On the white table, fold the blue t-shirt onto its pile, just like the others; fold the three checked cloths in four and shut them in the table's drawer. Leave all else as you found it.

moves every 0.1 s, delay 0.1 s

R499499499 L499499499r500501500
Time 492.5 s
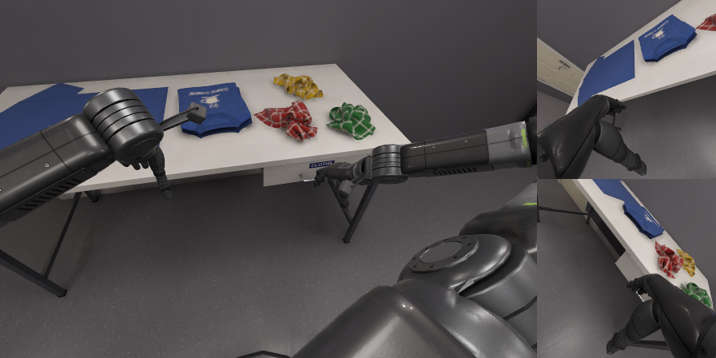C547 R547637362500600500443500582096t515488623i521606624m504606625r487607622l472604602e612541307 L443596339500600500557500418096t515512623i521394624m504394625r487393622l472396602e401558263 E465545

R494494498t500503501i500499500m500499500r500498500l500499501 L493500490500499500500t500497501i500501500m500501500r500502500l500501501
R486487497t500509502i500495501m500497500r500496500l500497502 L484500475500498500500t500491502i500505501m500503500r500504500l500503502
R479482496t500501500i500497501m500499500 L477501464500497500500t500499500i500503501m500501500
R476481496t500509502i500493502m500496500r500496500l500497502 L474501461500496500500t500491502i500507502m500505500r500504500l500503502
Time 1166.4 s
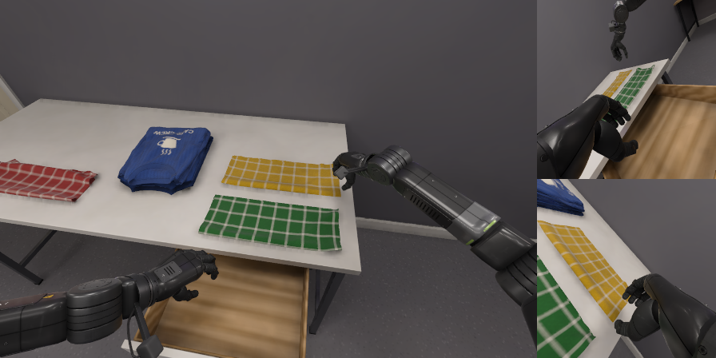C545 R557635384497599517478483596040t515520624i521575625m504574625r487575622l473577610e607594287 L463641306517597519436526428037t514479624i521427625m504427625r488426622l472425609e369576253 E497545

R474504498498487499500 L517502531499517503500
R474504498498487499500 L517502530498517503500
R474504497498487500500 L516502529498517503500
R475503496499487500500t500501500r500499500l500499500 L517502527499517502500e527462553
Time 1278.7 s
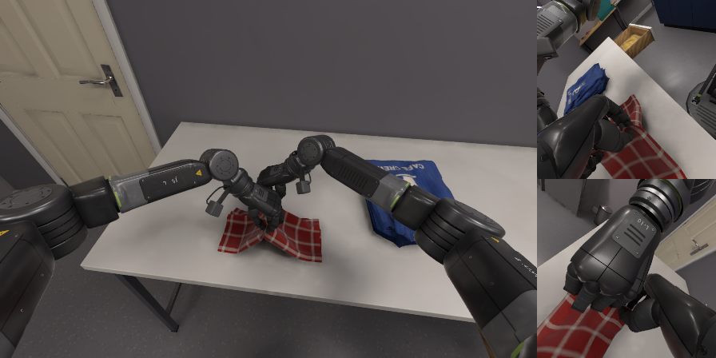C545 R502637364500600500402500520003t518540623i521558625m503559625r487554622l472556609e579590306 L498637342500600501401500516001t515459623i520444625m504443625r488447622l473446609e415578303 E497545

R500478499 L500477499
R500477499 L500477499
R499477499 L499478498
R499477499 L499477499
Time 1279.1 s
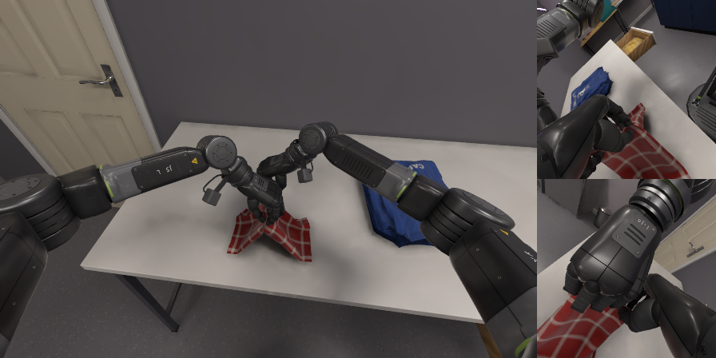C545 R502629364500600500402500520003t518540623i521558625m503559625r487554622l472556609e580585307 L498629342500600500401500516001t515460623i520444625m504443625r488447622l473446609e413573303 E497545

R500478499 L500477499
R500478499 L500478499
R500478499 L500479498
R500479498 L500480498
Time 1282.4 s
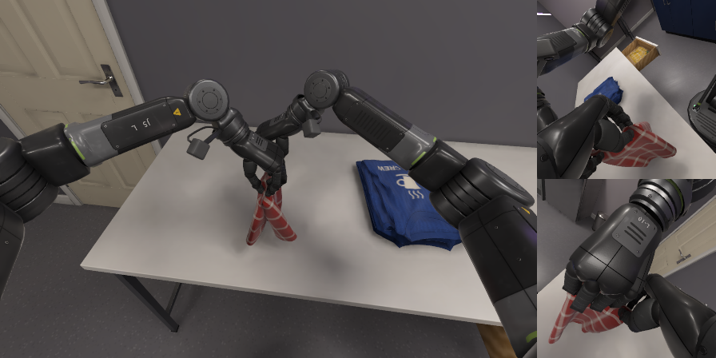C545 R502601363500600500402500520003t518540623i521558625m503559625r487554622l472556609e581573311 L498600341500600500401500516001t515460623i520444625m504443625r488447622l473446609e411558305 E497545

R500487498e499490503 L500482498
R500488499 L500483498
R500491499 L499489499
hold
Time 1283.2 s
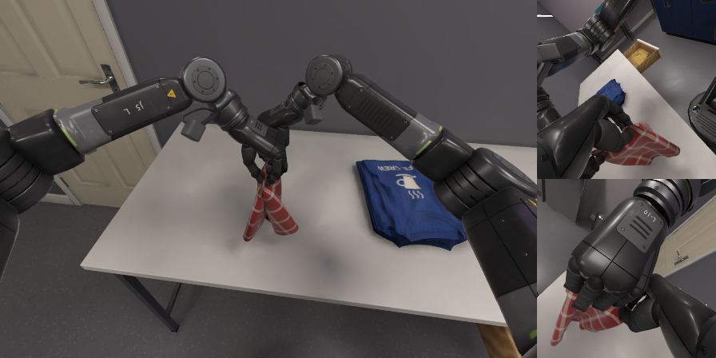C545 R502595363500600500402500520003t518540623i521558625m503559625r487554622l472556609e581569312 L498592341500600500401500516001t515460623i520444625m504443625r488447622l473446609e412554305 E497545

R500499499
L500498497
hold
hold
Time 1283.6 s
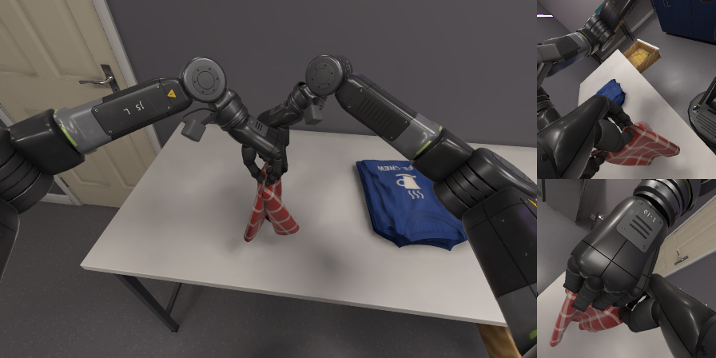C545 R502595363500600500402500520003t518540623i521558625m503559625r487554622l472556609e581569312 L498592341500600500401500516001t515460623i520444625m504443625r488447622l473446609e412554305 E497545

hold
hold
hold
Rm501496499
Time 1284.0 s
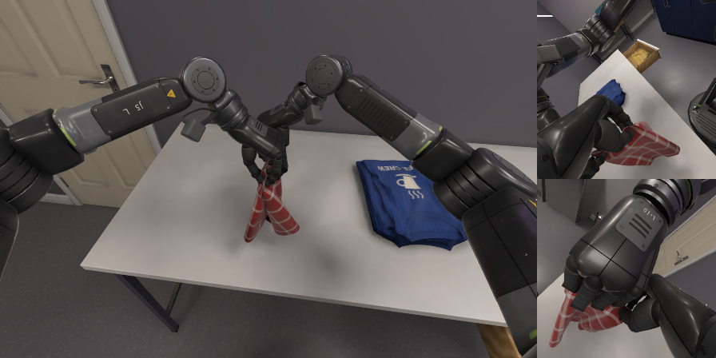C545 R502595363500600500402500520003t518540623i521558625m503559625r487554622l472556609e581569312 L498592341500600500401500516001t515460623i520444625m504443625r488447622l473446609e412554305 E497545

Rt499507498i500494498m501497499r500501500l500501500
Rt498498501i500500499m501501500r500506500l500506500
Rt497491501i500505500m500505500r501507499l500508500
Rt498490501i500506500r501508499l500509500
Rt499492501i500505501 L499499499
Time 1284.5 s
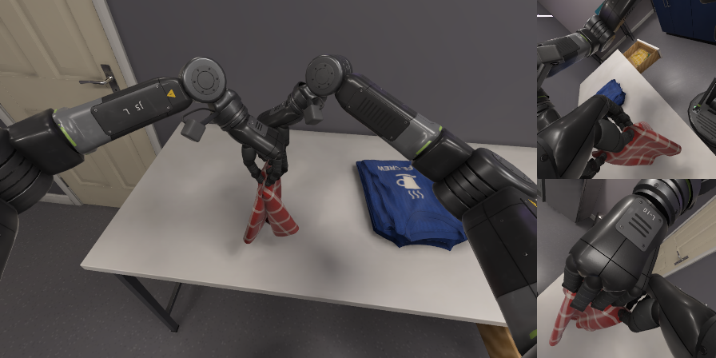C545 R502595363500600500402500520008t516537624i521559625m504561625r487559622l472561609e581569312 L498592341500600500401500517001t515460623i520444625m504443625r488447622l473446609e412554305 E497545

hold
Rt500499500
Rt500498500i500502500m500502500r500503500l500502500 L500499499
Rt500497500m500503500r500504500l500503500
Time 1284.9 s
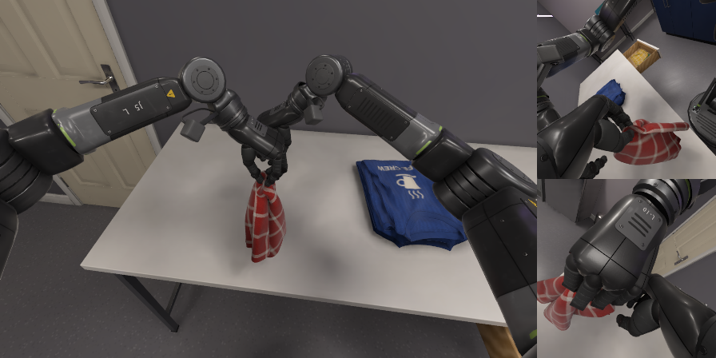C545 R502595363500600500402500520020t515529624i521564626m504564625r488564621l472566609e581569312 L498592341500600500401500517001t515460623i520444625m504443625r488448622l473446609e411554305 E497545

Ri500502500
hold
Rt500498500i500502500m500502500r500502500l500502500
Rt500497500i500503500m500503500r500503500l500503500
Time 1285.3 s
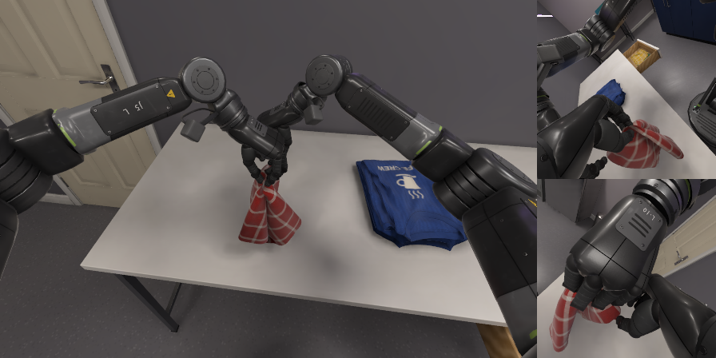C545 R502595363500600500402500520025t515527624i521567625m504567625r488567621l472569609e581569312 L498592341500600500401500516001t515460623i520444625m504443625r488448622l473446609e411554305 E497545

Rm500503500
hold
Rt500498500i500502500m500502500r500502500l500502500
Rt500496500i500504500m500503500r500503500l500504500
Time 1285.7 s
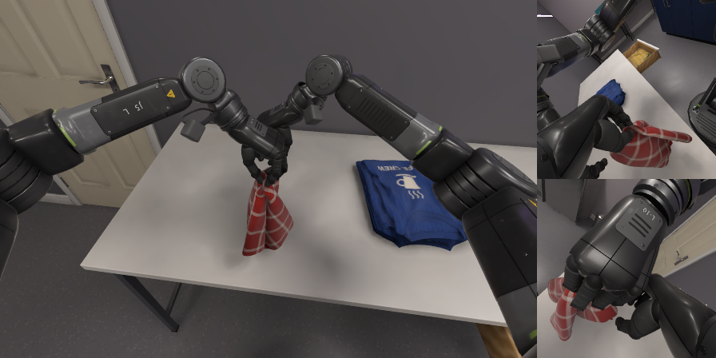C545 R502595363500600500402500520030t515524624i521569626m504570625r488570621l472572609e581569312 L498592341500600500401500516001t515460623i520444625m504443625r488448622l473446609e411554305 E497545

Rm500503500
hold
Rt500498500i500502500m500502500r500502500l501502500
Rt500497500i500503500m500503500r500504500l501503500
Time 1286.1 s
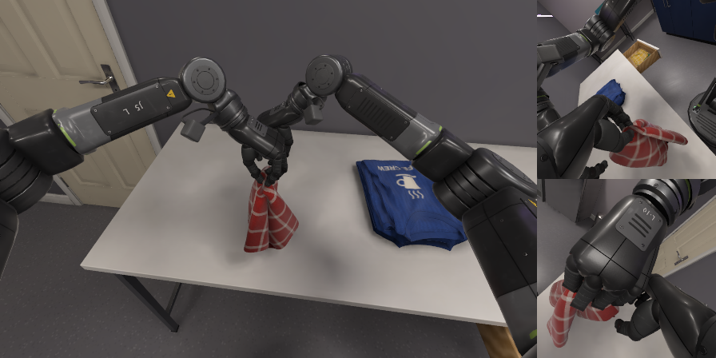C545 R502595363500600500402500520037t515521624i521573626m504573625r488573621l472576609e581569312 L498592341500600500401500516001t515460623i520444625m504443625r488448622l473446609e411554305 E497545

Rm500503500l500503500
hold
Rt500498500i500502500m500502500r500502500l500502500
Rt500496500i500503500m500503500r500503500l500503500
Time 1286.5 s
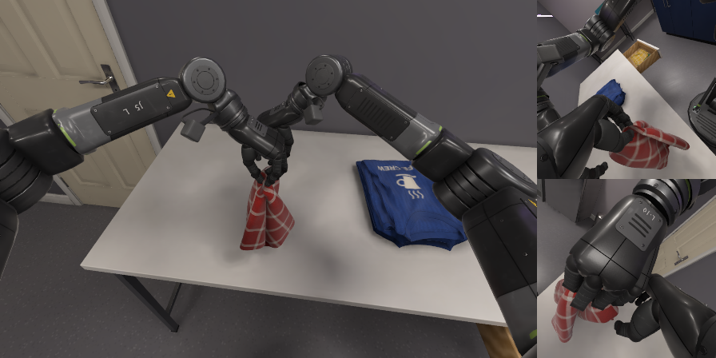C545 R502595363500600500402500520043t515518624i521576626m504576625r488577621l472579609e581569312 L498592341500600500401500516001t515460623i520444625m504443625r488448622l473446609e411554305 E497545

hold
hold
hold
hold
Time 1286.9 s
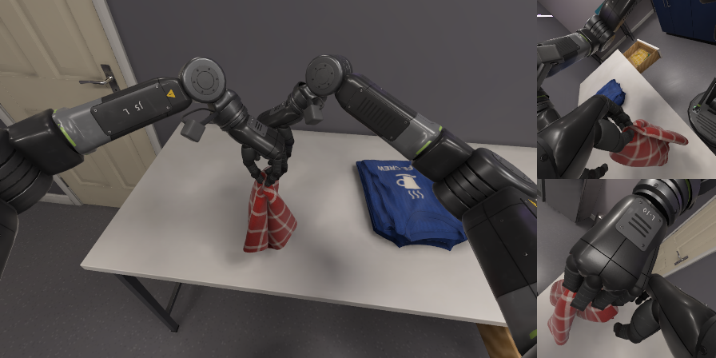C545 R502595363500600500402500520049t514515624i521579626m504579625r488580621l472581609e581569312 L498592341500600500401500516001t515460623i520444625m504443625r488448622l473446609e411554305 E497545

R501494500t501498500i500502500m500502500r500502500l500502500
R503489502
R503486503t500497500i500503500m500503500r500503500l500503500
R503487502t500498500
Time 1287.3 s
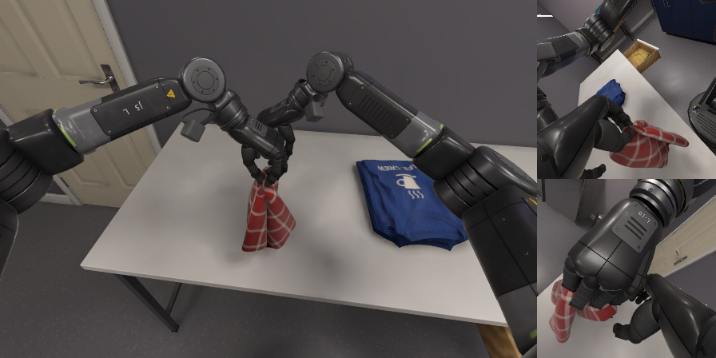C545 R502593364500600500402500520052t515513624i521580626m504580625r488581621l472583609e581568312 L498592341500600500401500516001t515460623i520444625m504443625r488448622l473446609e411554305 E497545

R503487502t500497500i500503500m500503500r500503500l500503500
R503487502
R501491501
hold
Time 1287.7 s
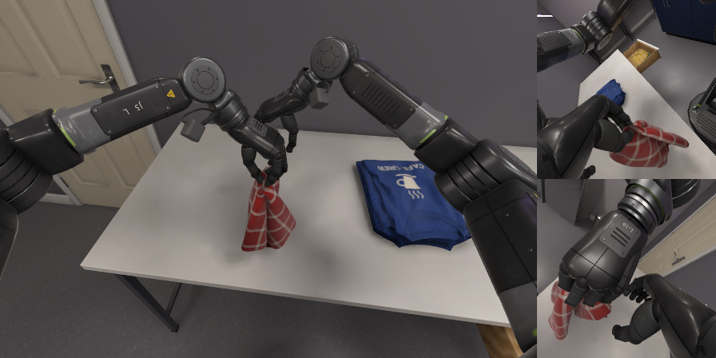C545 R504588365500600500402500520058t515510624i521583626m504584625r488584621l472587609e580565313 L498592341500600500401500516001t515460623i520444625m504443625r488448622l473446609e411554305 E497545

hold
hold
hold
hold
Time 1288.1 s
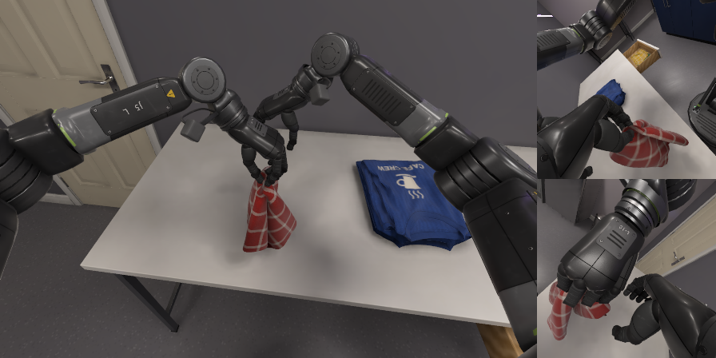C545 R504587366500600500402500520059t515510624i522584626m504584625r488585621l472587609e580565313 L498592341500600500401500516001t515460623i520444625m504443625r488448622l473446609e411554305 E497545

hold
hold
hold
hold
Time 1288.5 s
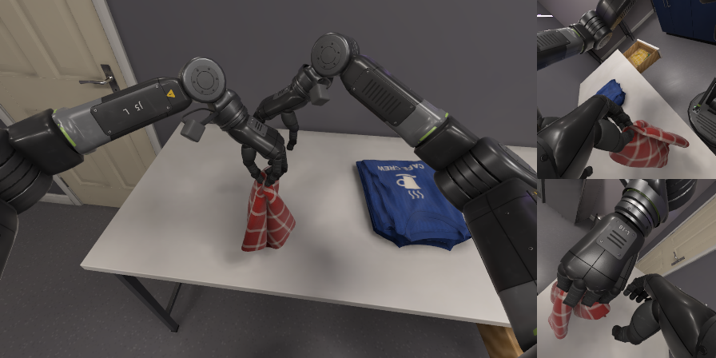C545 R504587366500600500402500520059t515510624i522584626m504584625r488585621l472587609e580565313 L498592341500600500401500516001t515460623i520444625m504443625r488448622l473446609e411554305 E497545

hold
hold
hold
hold
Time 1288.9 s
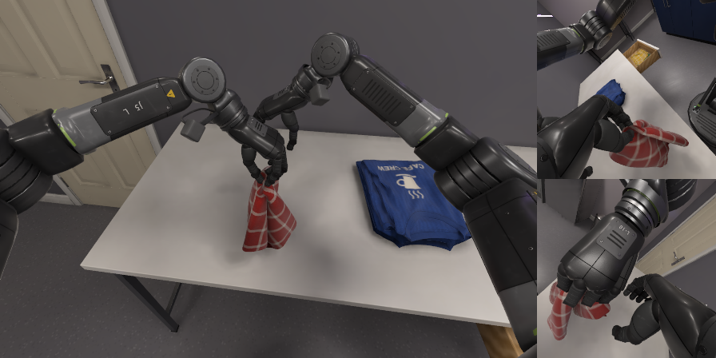C545 R504587366500600500402500520059t515510624i522584626m504584625r488585621l472587609e580565313 L498592341500600500401500516001t515460623i520444625m504443625r488448622l473446609e411554305 E497545

hold
hold
R520499501501504503500t500504500i499499500m500499500r500498500l500498500 L498493499500500499500
R539499503502507506500t500508500i499496500m500498500r500496500l500495500 L496488499500500498500
R550500503502509508500t500501500i499500500m500499500 L495484499500500497500
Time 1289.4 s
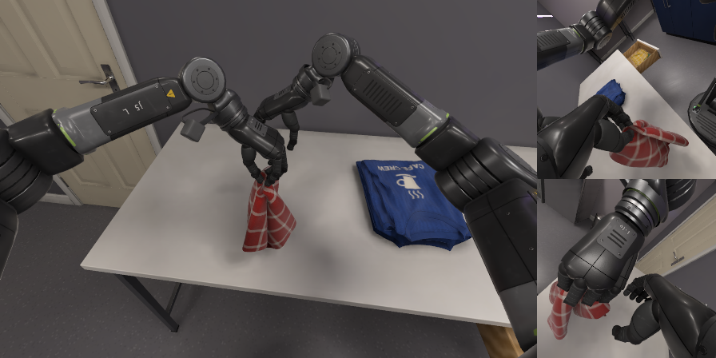C545 R506587366499600501402499521058t515510624i521584626m504584625r488584621l472586609e583565312 L498592341501600500401501517001t515460623i520444625m504443625r488448622l473446609e412554305 E497545

R546500501502509509500t500505500i500497500m500498500r500497500 L497484499499500496500
R538502500499510511500t500499500m500498500 L497483500499500495500
R528504498497511512500t500503500i500498500m500499500l500499500e528511480 L496483501499500495500
R518507496495512512500t500508499i500496499m500497499 L496482501499500495500
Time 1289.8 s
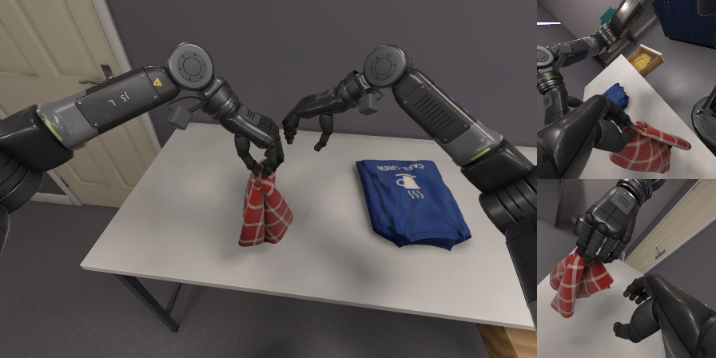C545 R523588367486599504407486534050t515516624i521580626m504581625r488580621l472582609e598571304 L496586341506600499402506516001t515459623i520444625m504443625r488448622l473446609e409553304 E497545

R513508495494512512500t500501500i500499500m500499500r500499500 L497482500499500494500
R511509494493512513500t500497500m500498500 L498481500499500493500
R511509494493512514500t500496500i501500500 L498481501499500493500
R511509494493512514500t500498500i500499500 L499481501499500494500
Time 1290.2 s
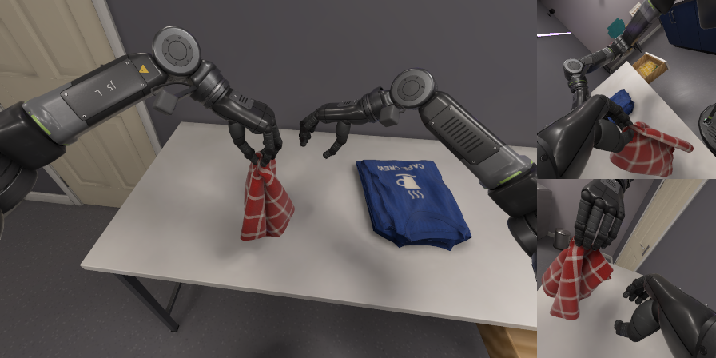C545 R530591366469595500418473550047t515518624i521579625m504580625r488579621l472581609e607576295 L496579342514599498402514516001t515459623i520444625m504443625r488448622l473446609e407553303 E497545

R511509493493512514500r500499500l500499500 L499481500499500494500
R511509493494512513500m500499500 L499481500499500494500
R510509493494512513500m500500501 L498480500499500494500
R510509494494512513500m500499500 L498481501499500494500
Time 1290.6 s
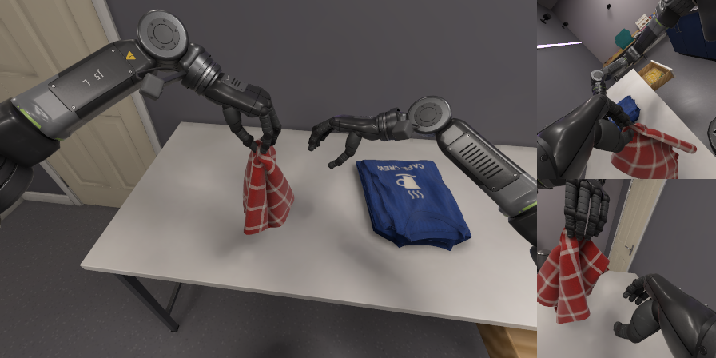C545 R534595363451587498434465566047t515516624i521578625m504579625r488579621l472580609e613582286 L496571343523597496404523516001t515459623i520444625m504443625r488448622l473446609e407552303 E497545

R510510493493513514500r500499500 L498481501499500493500
R510510493493513514500t500501500i500499500 L498482501499500493500
R509510492493512513500t500500501l500499500 L498481500499500494500
R507510491493512513500t500505500i500498500m500499500 L498482501499500494500
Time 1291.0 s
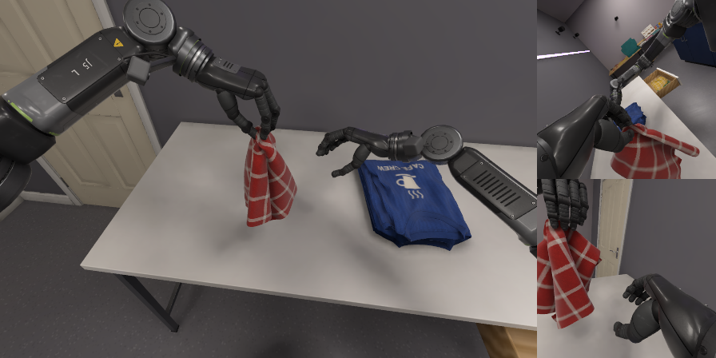C545 R537599361435576501454460580047t515516624i521577625m504578625r488578621l472580609e619586277 L496564344531595495407532516001t515459623i520444625m504443625r488448622l473446609e406552303 E497545

R503510489493512514500t500501500i501500500 L499482501499500494500
R499511488494512514500 L499484501499500494500
R496512486494512513500 L499484500499500494500
R494513484493512513500 L499485501499499494500
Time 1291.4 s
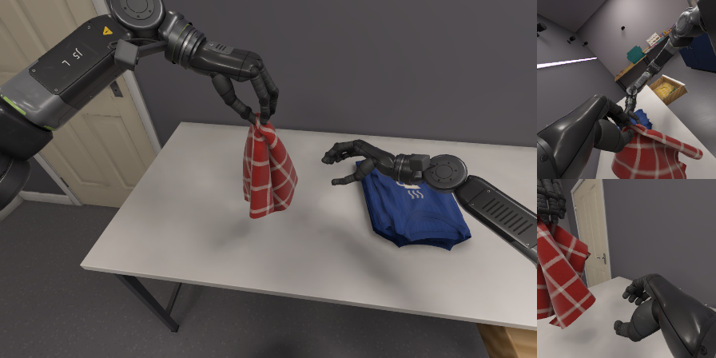C545 R539603358422563506476462589044t515518624i521577625m504577625r488578621l472579609e623588267 L496557344539592494409540515001t515459623i520444625m504443625r488448622l473446609e407552303 E497545

R493513484493512513500i499499500 L499486501499499494500
R494511487494511511500 L499488501500499494500
R492507488496507509500 L499490501500500495500
R491504488497505508500e497514489 L499491500500500496500
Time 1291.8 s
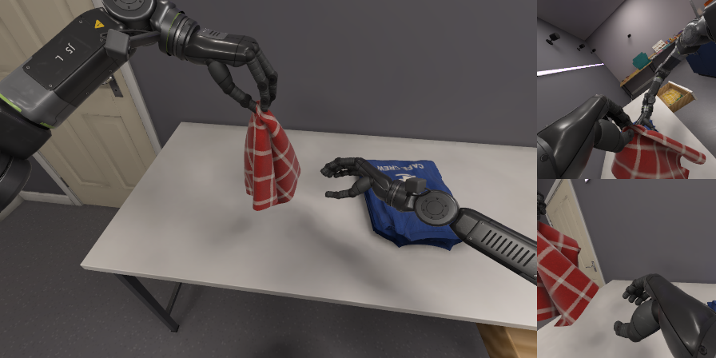C545 R537608353414549515498468595044t515517624i521576625m504577625r488578621l472579609e626586262 L496551345547588493413547514001t515459623i520444625m504443625r488448622l473446609e407552303 E497545

R492507488496507509500t500501500m500499500r500499500l501499500 L499491500499500497500
R495510487494511511500 L499488500499499496500
R497513485493513512500l500499500 L499486500499499494500
R495512484494513513500 L499485500500499494500
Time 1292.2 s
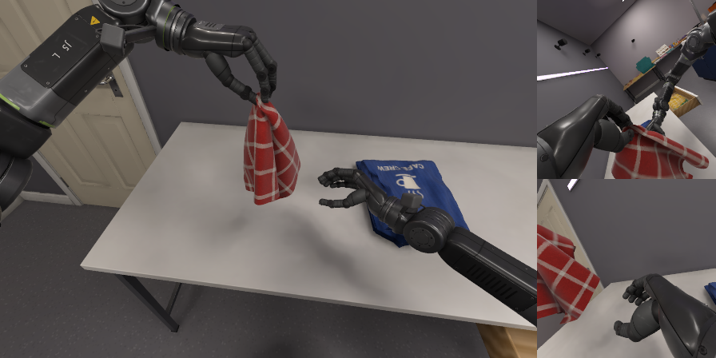C545 R534610349410539521511474596043t515518624i521576625m504576625r488577621l473579609e621600252 L497548346551586492415552513001t515459623i520444625m504443625r488448622l473446609e407552303 E497545

R493513484494513513500 L499486501499499494500
R492513484493513514500 L499485502499499494500
R492513484493513513500 L499486502499500494500
R492512483494512513500 L500486501500500494500
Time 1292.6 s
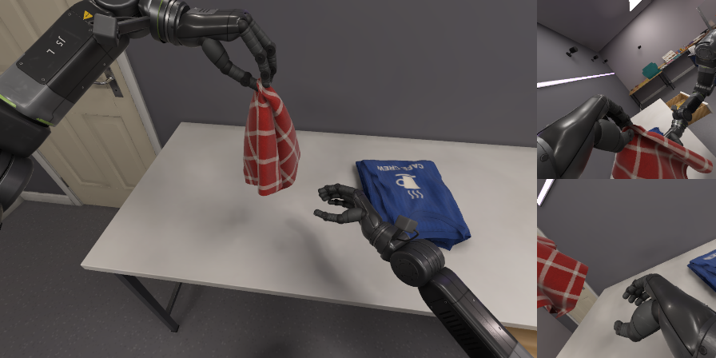C545 R532615343409524535533487594043t515518624i521576625m504576625r488577621l472578609e602622235 L497542347558581492420559511001t515459623i520444625m504443625r488448622l473446609e407553304 E497545

R493510485495510511500 L500488501500499495500
R496505492497505506500 L499493500500499497500
R498500498499502502500
hold
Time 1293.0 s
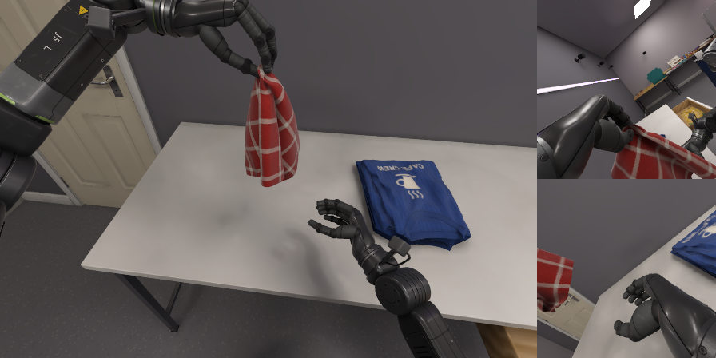C545 R530619339412514546546500589043t515518624i521576625m504576625r488577621l472578609e584630222 L497537348564577492424564510001t515459623i520444625m504443625r488448622l473446609e408553304 E497545

R500499500 L501499500
hold
hold
L500499498
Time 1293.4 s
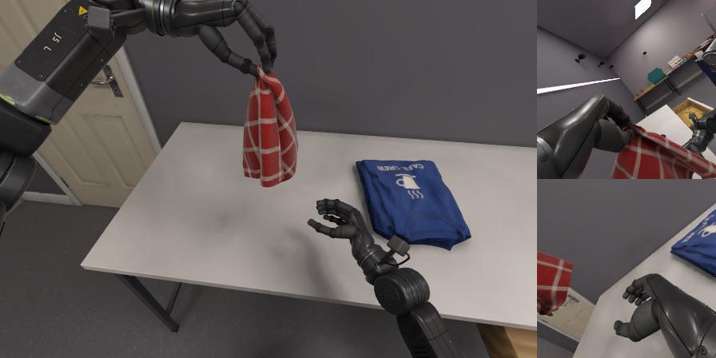C545 R530619339412514546546500589043t515518624i521576625m504576625r488577621l472578609e583630222 L497538348564577492424564510001t515459623i520444625m504443625r488448622l473446609e408553304 E497545

hold
hold
hold
hold
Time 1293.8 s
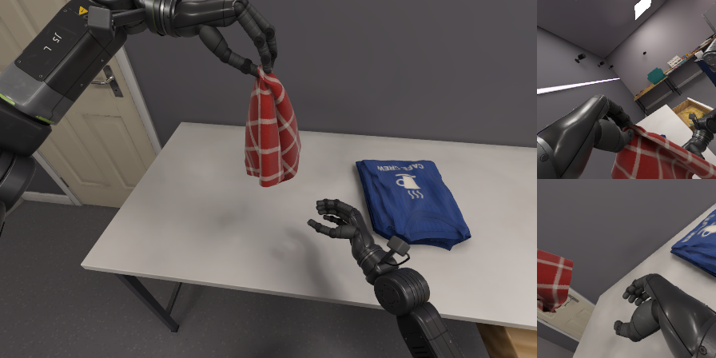C545 R530619339412514546546500589043t515518624i521576625m504576625r488577621l472578609e583630222 L497538348564577492424564510001t515459623i520444625m504443625r488448622l473446609e408553304 E497545

hold
hold
hold
hold
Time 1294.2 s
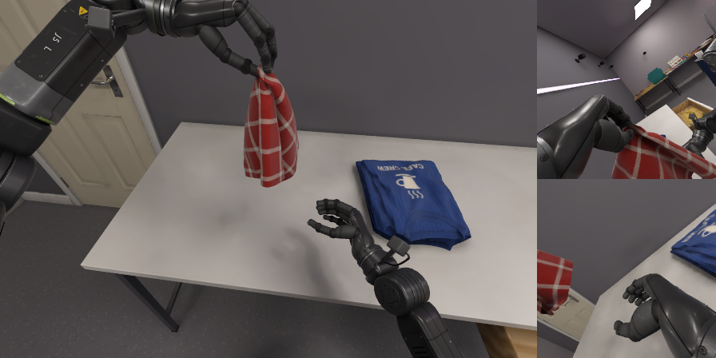C545 R530619339412514546546500589043t515518624i521576625m504576625r488577621l472578609e583630222 L497538348564577492424564510001t515459623i520444625m504443625r488448622l473446609e408553304 E497545

hold
hold
hold
hold
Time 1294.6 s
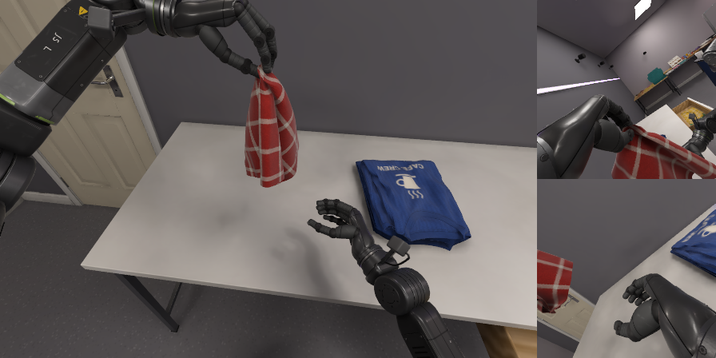C545 R530619339412514546546500589043t515518624i521576625m504576625r488577621l472578609e583630222 L497538348564577492424564510001t515459623i520444625m504443625r488448622l473446609e408553304 E497545

hold
hold
hold
hold
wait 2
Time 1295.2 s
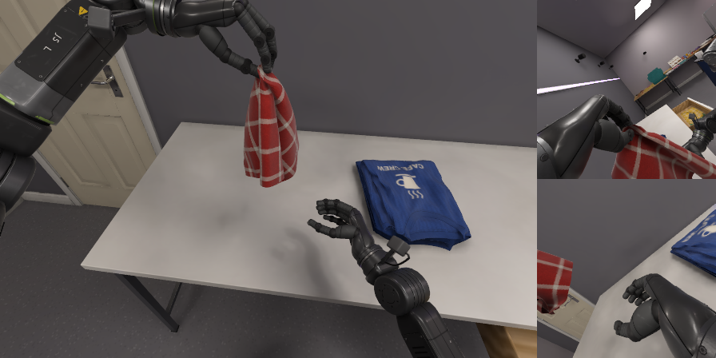C545 R530619339412514546546500589043t515518624i521576625m504576625r488577621l472578609e583630222 L497538348564577492424564510001t515459623i520444625m504443625r488448622l473446609e408553304 E497545

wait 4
R497496497496502505500t500501500i500499500m500499500r500499500l500499500
R495493495491503511500t500504500i500498500r500498500
R493491494489504514500t500501500m500499500e471507493
R493490495488505514500t500505499i500497500m500499500l500499500e476505495
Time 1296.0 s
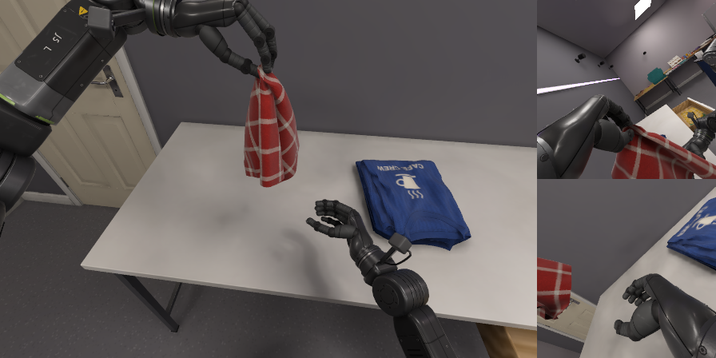C545 R529617338412509547548511587040t515520624i521575625m504575625r488575621l472577609e578631220 L497538348564577492424564510001t515459623i520444625m504443625r488448622l473446609e408553304 E497545

R493491495488505513500t500499500i501500500e479504497
R494491495489504513500t500499500i501500500m500501500r500499500e481503498
R494491495489504513500m500499500e482503499
R493490495489504514500m500501500l500499500e484502500
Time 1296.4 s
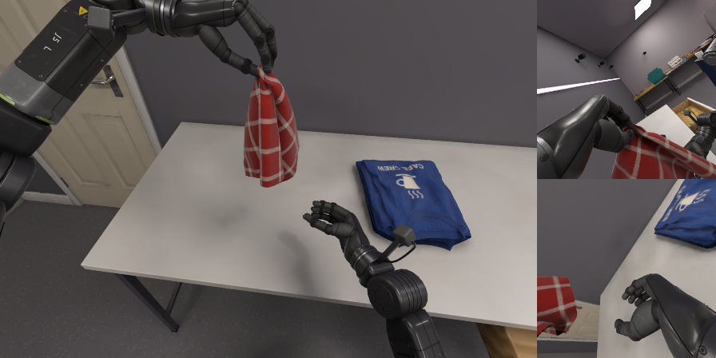C545 R526614336415501552549534580039t515520624i521574625m504575625r488574621l472577609e569633219 L497538348564577492424564510001t515459623i520444625m504443625r488448622l473446609e408553304 E497545

R493490495489505514500t500505500i499497500m500499500e486502501
R493491495488505514500t500501500i500499500m500498500r500499500e488502502
R493491495488504513500t500504500i500498500m500499500e489502504
R493490495489504513500t500499500i500501500m500498500l500499500e490502506
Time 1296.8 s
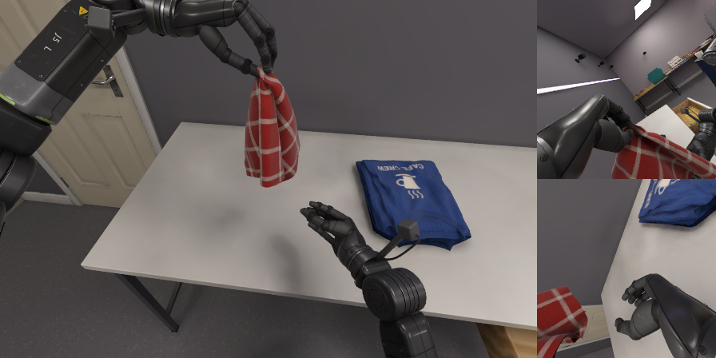C545 R524610335419494559546556569035t515522624i521572625m504573625r488574621l472576609e563634219 L497538348564577492424564510001t515459623i520444625m504443625r488448622l473446609e408553304 E497545

R492490496489503514500i499500500m500499500e492502507
R492490497490503515500i499500500r499499500e496502509
R491490498490502515500i500499500e500502511
R491491499491501515500r500499500l501499500e502502512
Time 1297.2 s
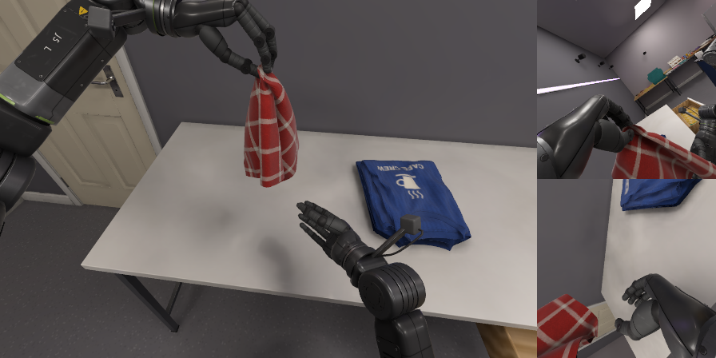C545 R521606334424487564535574557035t515522624i520572625m504572625r487573621l472575609e559634222 L497538348564577492424564510001t515459623i520444625m504443625r488448622l473446609e408553304 E497545

R491490499491500516500m500499500e503502513
R490491499491500516500m500501500l500499500e504502512
R490490499491500516500t500505499i500497499m500499500e503501513
R490490500491500516500t501500500i500499500m500501500r500499500l500499500e501501512
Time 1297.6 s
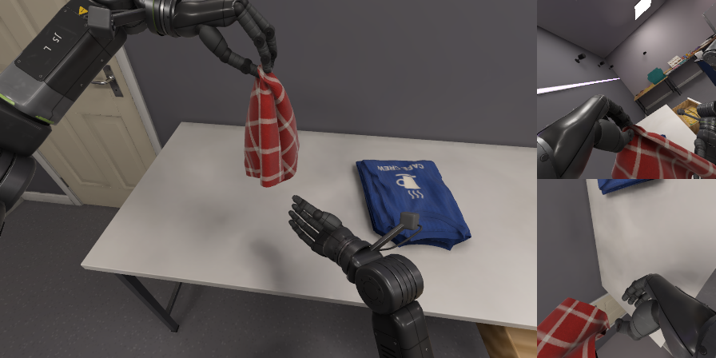C545 R517602333428479567518587546035t515522624i521571625m504572625r488572621l472574609e560635227 L497537348564577492424564510001t515459623i520444625m504443625r488448622l473446609e408553304 E497545

R490490500491500516500t500504500i500498500m500499500e494501510
R490491500491501516500t500499500i500501500m500499500e485501507
R490490499492501516500t500503500i500499500e481501506
R490491499492500515500t500499500i500501500m500499500e487501506
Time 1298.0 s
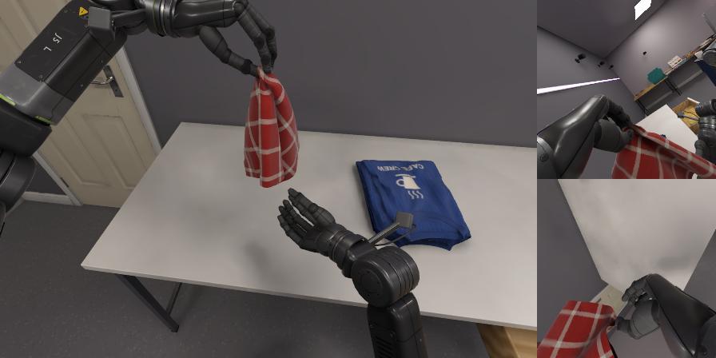C545 R513598334435472570497594535031t515524624i521570625m504571625r488571621l472573609e557636231 L497538348564577492424564510001t515459623i520444625m504443625r488448622l473446609e408553304 E497545

R494494499495500509500e495500505
R498497499498500504500e500500503
hold
hold
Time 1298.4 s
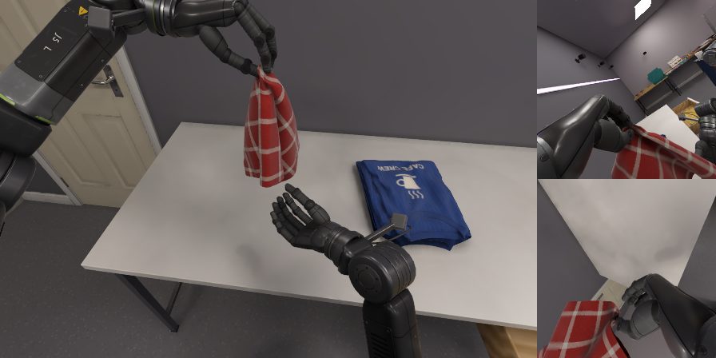C545 R511596334438469572487595529032t515524624i521570625m504571625r488571621l473573609e554636232 L497538348564577492424564510001t515459623i520444625m504443625r488448622l473446609e408553304 E497545

hold
hold
hold
hold
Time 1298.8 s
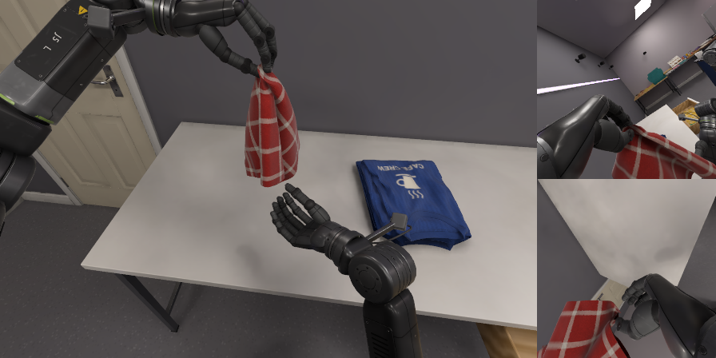C545 R511596334438469572487595529032t515524624i521570625m504571625r488571621l473573609e554636232 L497537348564577492424564510001t515459623i520444625m504443625r488448622l473446609e408553304 E497545

hold
hold
hold
hold
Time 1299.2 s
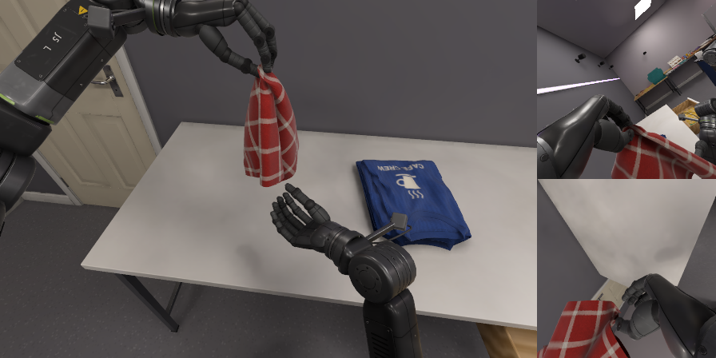C545 R511596334438469572487595529032t515524624i521570625m504571625r488571621l473573609e554636232 L497537348564577492424564510001t515459623i520444625m504443625r488448622l473446609e408553304 E497545

hold
hold
hold
hold
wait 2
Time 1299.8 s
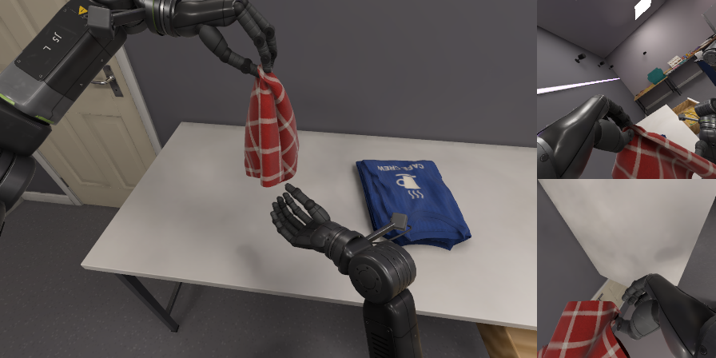C545 R511596334438469572487595529032t515524624i521570625m504571625r488571621l473573609e554636232 L497537348564577492424564510001t515459623i520444625m504443625r488448622l473446609e408553304 E497545

hold
hold
R497498504l500499500
R493497508t500499500i500501500m500501500r500499500
R491497510t500504500i500498500m500499500e496500514
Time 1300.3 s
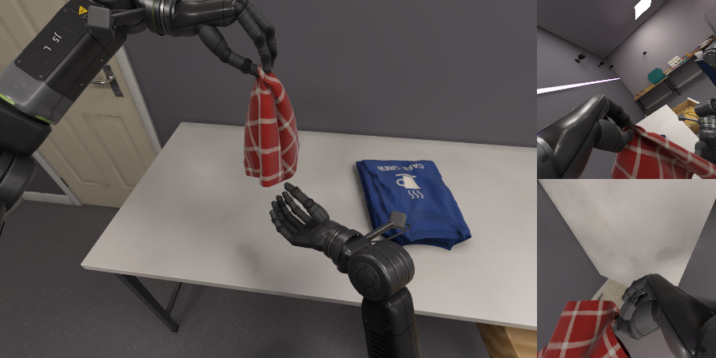C545 R510596335438469572487595529032t515524624i521570625m504571625r488571621l472573609e554636233 L497537348564577492424564510001t515459623i520444625m504443625r488448622l473446609e408553304 E497545

R491498510t500501500i500499500e501500515
R491498511t500504500i500498500e503499516
R492497511t500499500i500500501l500499500e502499516
R491497510i500500501e499499515
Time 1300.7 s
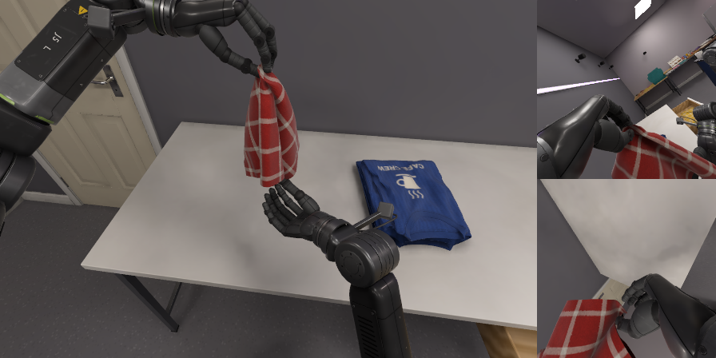C545 R506595340438469572487595529028t515527624i521569625m504570625r488570621l472572609e553636239 L497537348564577492424564510001t515459623i520444625m504443625r488448622l473446609e408553304 E497545

R492497509i501500500e495499512
R495498505i500500499
hold
hold
